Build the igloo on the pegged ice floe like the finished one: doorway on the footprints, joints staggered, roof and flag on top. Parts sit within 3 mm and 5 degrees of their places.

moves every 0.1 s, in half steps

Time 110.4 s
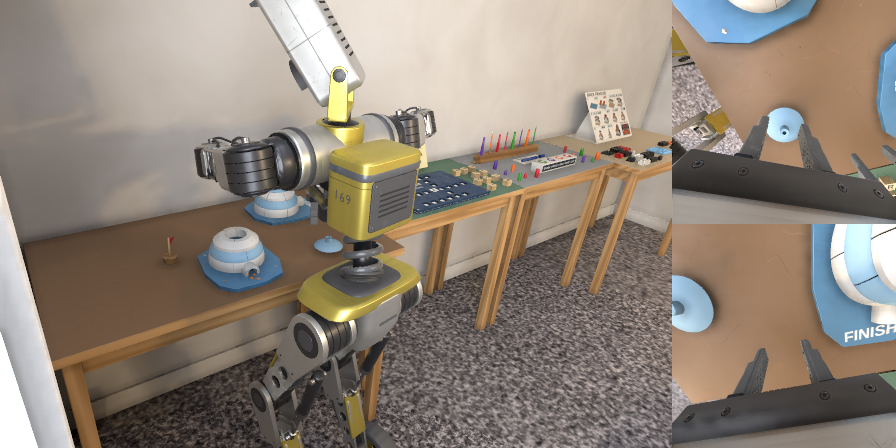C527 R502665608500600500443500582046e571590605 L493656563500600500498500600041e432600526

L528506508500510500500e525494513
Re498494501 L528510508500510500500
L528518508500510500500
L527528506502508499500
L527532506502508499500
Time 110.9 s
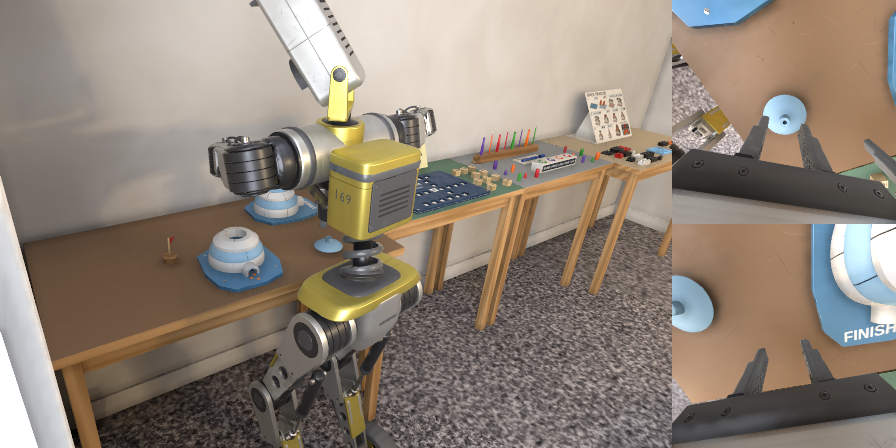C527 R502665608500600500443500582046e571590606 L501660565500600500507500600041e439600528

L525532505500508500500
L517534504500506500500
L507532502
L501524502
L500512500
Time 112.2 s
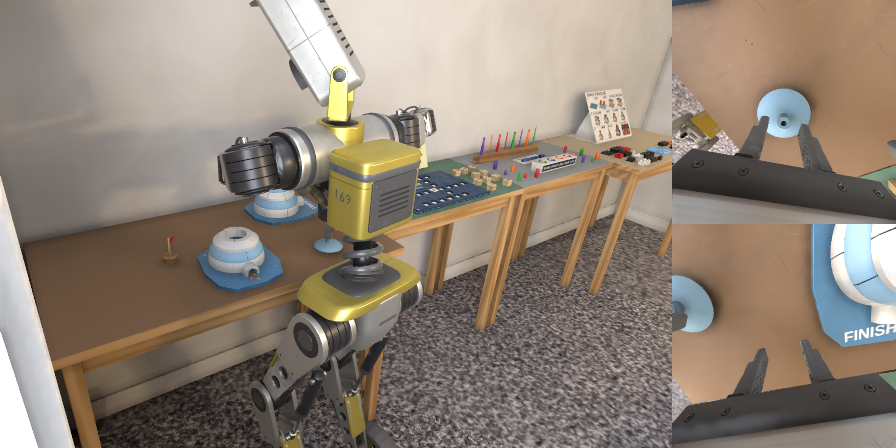C527 R502665608500600500443500582046e571590606 L505669566500600500512500599041e444607528

Le511554480
Le514550480
Le514540483
hold
hold
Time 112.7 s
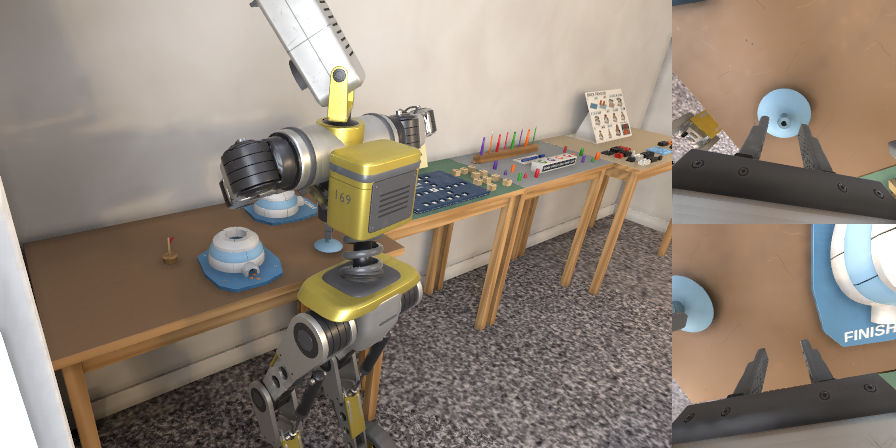C527 R502665608500600500443500582046e571590606 L505669566500600500512500599041e446618523

L500512500501502502500
L500522500
L499524498
L499520498
L500514500
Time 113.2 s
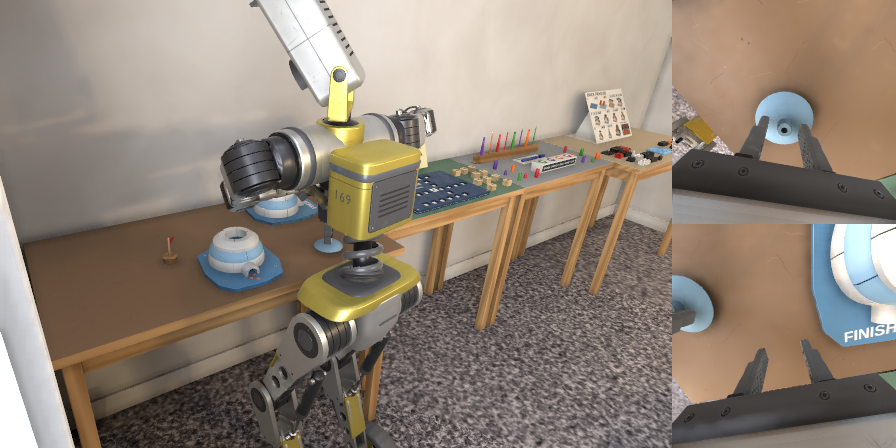C527 R502665608500600500443500582046e571590606 L504673566500600500512500599041e447619522

L501506502500500500474
L500502500
hold
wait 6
L500500500
L500496500
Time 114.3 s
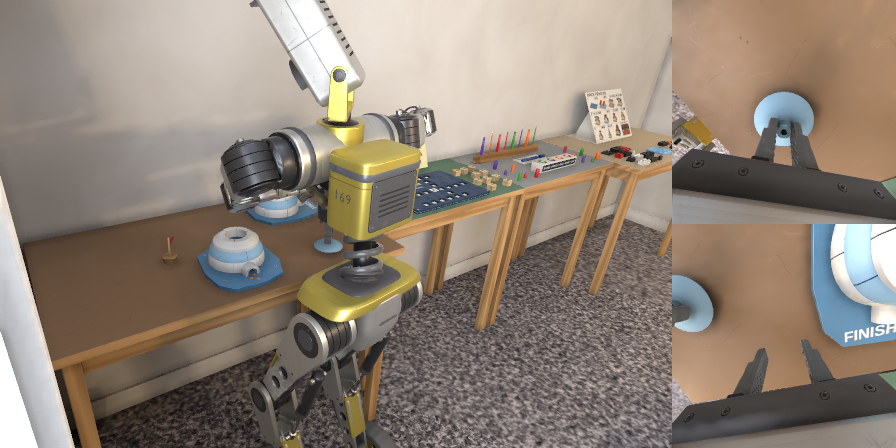C527 R502665608500600500443500582046e571590606 L504674566500600500512500599019e447620522

L500472500
L497444500
L488414495
L474396488500498500500e463452516
L448398479500494500500e432424514
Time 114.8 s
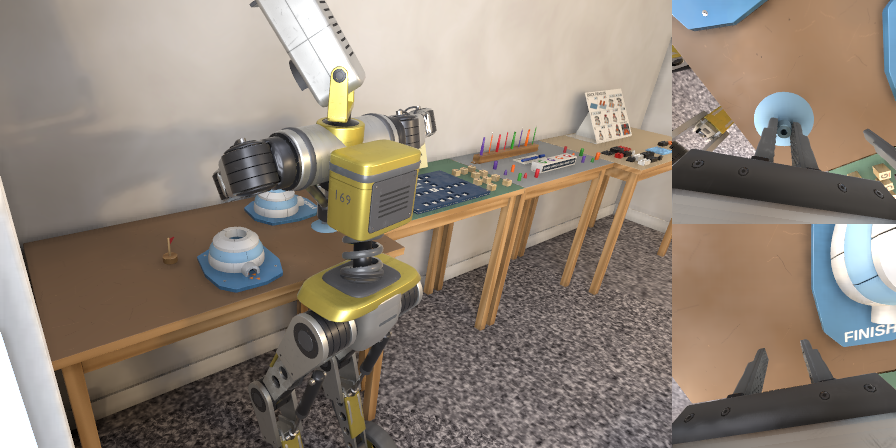C527 R502665608500600500443500582046e571590606 L500654564500600501512499599019e442613525

L424414471498492501500e408416498
L403442462498492501500e397436473
L390472455498490501500e397470449
L383490453497488500500e399494429
L381498452499490498500e404498417
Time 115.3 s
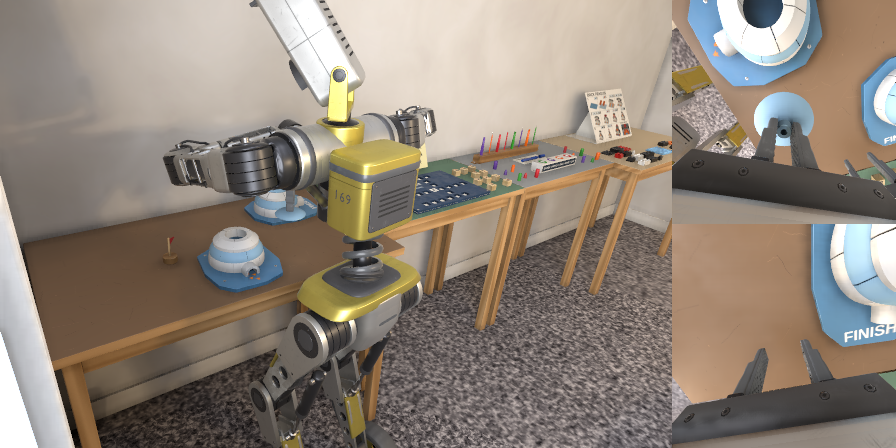C527 R502665608500600500443500582046e571590606 L473643553500600500503500600019e416600515

L381502452500490500500
L383502453498490501500
L387506455498490501500
L398510459498490501500
L424514471
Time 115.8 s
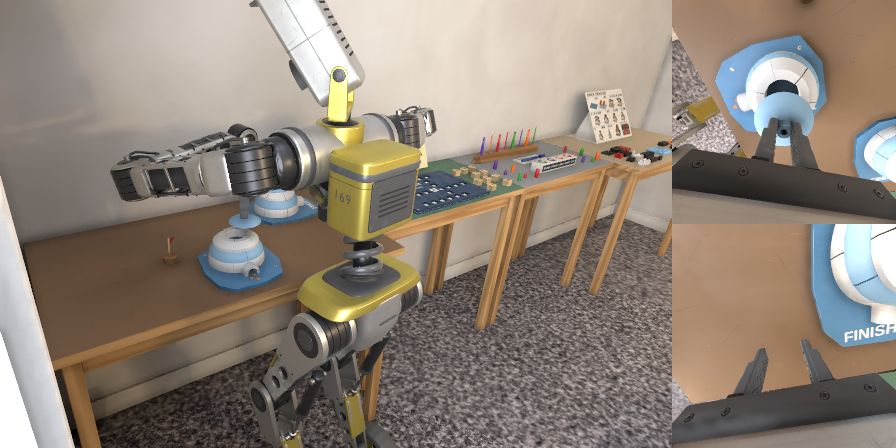C527 R502665608500600500443500582046e571590606 L444645541500600500494500600019e397600489

L453518482500496500500
L478516493
L493512498
L500506500
hold
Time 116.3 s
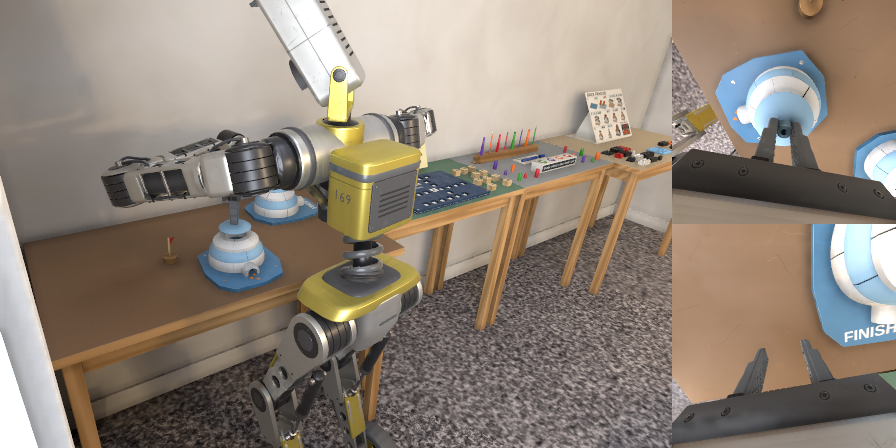C527 R502665608500600500443500582046e571590606 L439648539500600500493500600019e395601483

hold
L500506500
L500514500
L500516500
L500512500
L500510500498500501500
